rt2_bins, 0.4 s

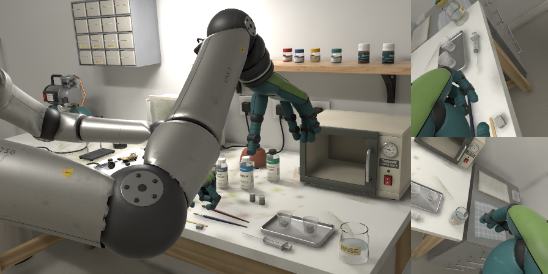R 620 0 321, 0 0 -100, 90 45 0, 96, tips 15 -12 123, 21 106 124, 4 106 125, -13 107 122, -28 104 102. L 517 332 55, 0 1 -100, -83 56 0, 19, tips 17 -23 107, 17 -70 108, 6 -44 74, -10 -40 66, -21 -39 60. Camera 385 -725 548, 14 95 -27, 98 -16 -6

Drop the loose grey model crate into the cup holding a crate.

0 128 128 128 128 128 128 0 128 128 128 128 128 128 128 128 128 128 128 128 128 128 128 127 128 124 128 128 127 206 128 128 128 128 128 128 128 128 128 128 128 128 128 128 128
